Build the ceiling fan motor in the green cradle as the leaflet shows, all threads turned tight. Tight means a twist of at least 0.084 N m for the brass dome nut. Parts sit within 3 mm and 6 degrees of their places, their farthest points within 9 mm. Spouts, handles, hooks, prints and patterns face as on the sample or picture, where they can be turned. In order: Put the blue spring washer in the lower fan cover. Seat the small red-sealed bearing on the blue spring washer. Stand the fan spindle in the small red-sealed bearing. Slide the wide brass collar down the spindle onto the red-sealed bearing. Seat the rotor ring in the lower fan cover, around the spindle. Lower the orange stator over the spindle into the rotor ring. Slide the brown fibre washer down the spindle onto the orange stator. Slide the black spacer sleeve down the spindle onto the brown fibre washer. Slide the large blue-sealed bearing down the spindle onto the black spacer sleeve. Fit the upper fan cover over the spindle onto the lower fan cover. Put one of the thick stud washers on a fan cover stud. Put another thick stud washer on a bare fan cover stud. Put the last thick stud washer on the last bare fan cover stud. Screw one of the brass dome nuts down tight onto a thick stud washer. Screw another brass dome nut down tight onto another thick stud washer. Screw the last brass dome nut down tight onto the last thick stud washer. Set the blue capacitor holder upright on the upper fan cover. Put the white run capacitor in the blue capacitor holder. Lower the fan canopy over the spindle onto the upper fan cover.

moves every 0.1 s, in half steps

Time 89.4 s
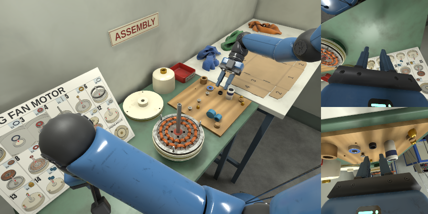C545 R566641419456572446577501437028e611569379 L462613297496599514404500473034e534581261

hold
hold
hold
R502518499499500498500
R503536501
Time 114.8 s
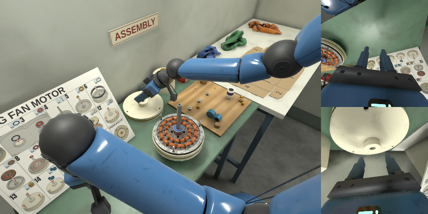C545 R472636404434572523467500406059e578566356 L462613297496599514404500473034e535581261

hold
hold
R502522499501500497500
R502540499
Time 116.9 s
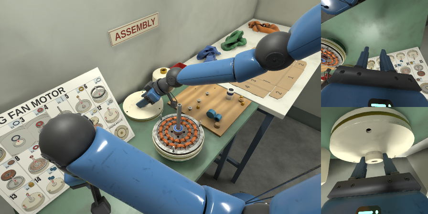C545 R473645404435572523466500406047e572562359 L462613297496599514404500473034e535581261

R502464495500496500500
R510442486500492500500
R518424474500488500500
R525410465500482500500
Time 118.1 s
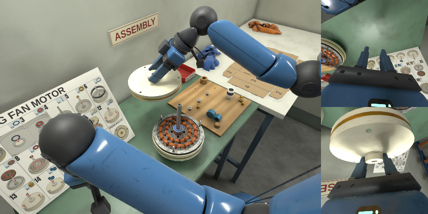C545 R490592379434575497506501400047e595576348 L462613297496599514404500473034e534581261

R538436447499480498500
R541458438501478502500
R545476425500476504500
R549488415498476505500
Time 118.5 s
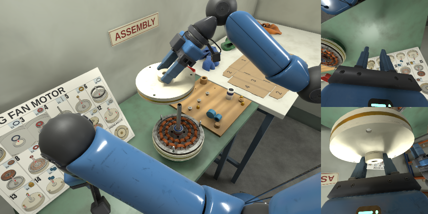C545 R499584365435574486522501402047e600578344 L462613297496599514404500473034e534581261

R553494414498478505500
R545500425498482505500
R533506445499486503500
R518514470499490503500
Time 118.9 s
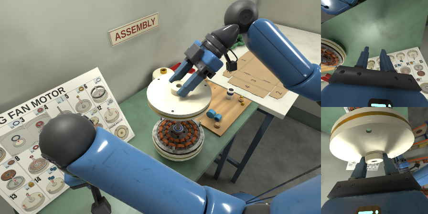C545 R508585350435573477534501406047e610581338 L462613297496599514404500473034e534581261

R507518489
hold
R500502500
hold
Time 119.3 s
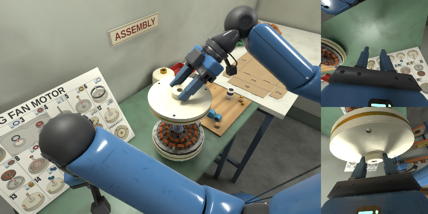C545 R508587350435572476535500406047e613581337 L462613297496599514404500473034e534581261

hold
hold
hold
R502518499
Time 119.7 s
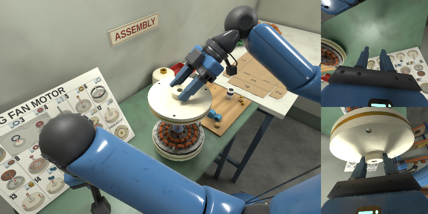C545 R508588350435572476535501406047e612581337 L462613297496599514404500473034e535581261

R502538499502502499500
R504544499
R504538499500500500500
R502528499
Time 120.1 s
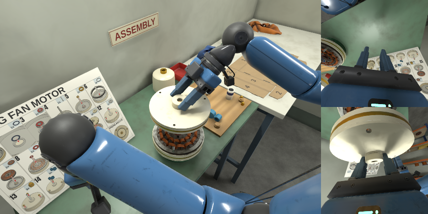C545 R509597350435573477534501406047e616582336 L462613297496599514404500473034e535581261

R500516500
hold
hold
hold
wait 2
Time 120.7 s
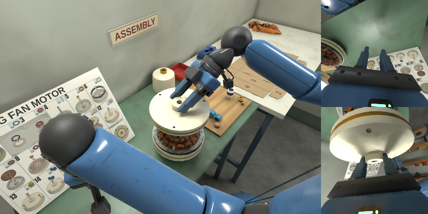C545 R508599350435573477534501406047e617582336 L462613297496599514404500473034e535581261

R502496499
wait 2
R502514499
R502530499
R503542501
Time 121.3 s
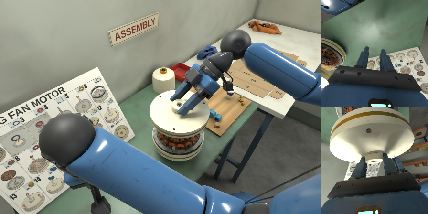C545 R509602350435573477534501406047e618582335 L462613297496599514404500473034e535581261

R503546501
R502558499
R502566499
R502556499
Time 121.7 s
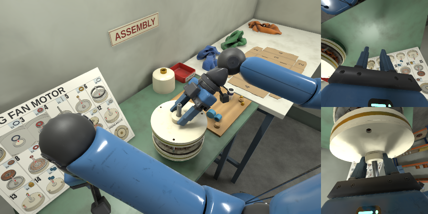C545 R509616350435572477534501406047e621582334 L462613297496599514404500473034e535581261

R502536499
R502516499
hold
hold
hold
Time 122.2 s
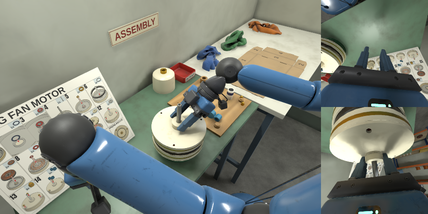C545 R509621350435573477534501406047e621582334 L462613297496599514404500473034e535581261

hold
R501504502498498501500
R499510503
R499510503
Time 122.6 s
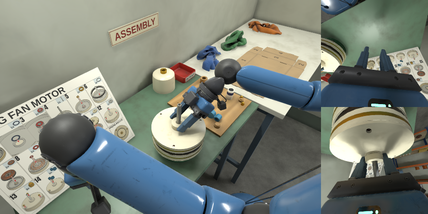C545 R508623350435572476535500406047e621582334 L462613297496599514404500473034e535581261

R500506500
hold
hold
R503498501
hold
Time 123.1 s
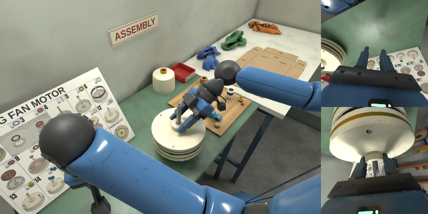C545 R509624350435572476535500406047e621582334 L462613297496599514404500473034e535581261

hold
hold
R502508499
R502518499
R504524500
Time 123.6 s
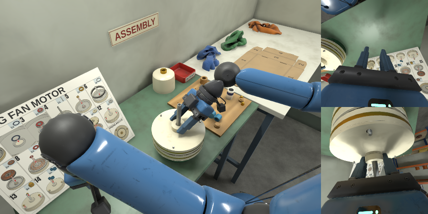C545 R508625350435572476535500406047e621582334 L462613297496599514404500473034e535581261

R507532502502502499500
R508538503
R508542504
R508544504
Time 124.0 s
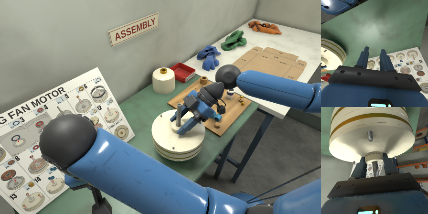C545 R509626350433570475535500406047e621582334 L462613296496599514404500473034e535581261

hold
hold
R505532502504500494500
R504518500502500495500
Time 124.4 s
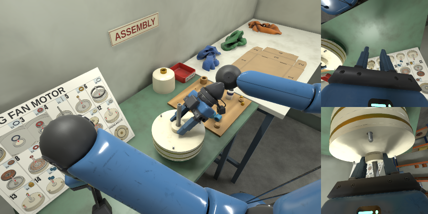C545 R509626350432569475535500406047e621582334 L462613296496599514404500473034e535581261

R503508501501500497500
R500500500500500500512
R500498500
hold
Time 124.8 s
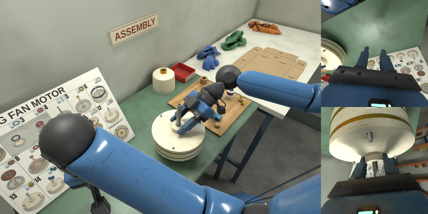C545 R509626350432569475535500406047e622582334 L462613297496599514404500473034e534581261

hold
hold
hold
R504498500
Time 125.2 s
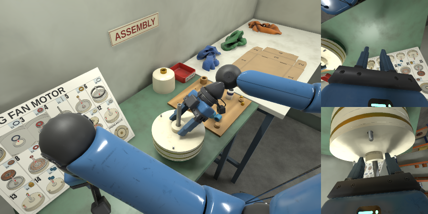C545 R509626350432569475535500406059e622582334 L462613297496599514404500473034e534581261

R519486506
R535472513
R544464515
R545462517500500500470
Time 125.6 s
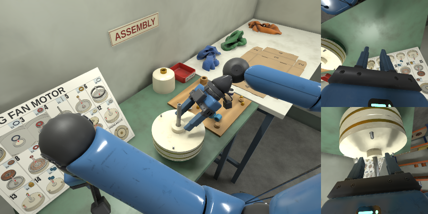C545 R515620352432569475535500406059e626582332 L462613297496599514404500473034e534581261

R538478528502504493500
R529496543505508485500
R526510558509512478500
R531518570508516471500
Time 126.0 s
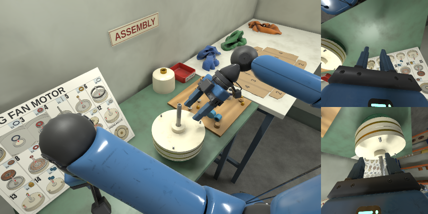C545 R523618361438576481530500405059e627582331 L462613297496599514404500473034e535581261

R531520576508516469500
R531522576508518469500
R530526574507518467500
R529530577505518468500
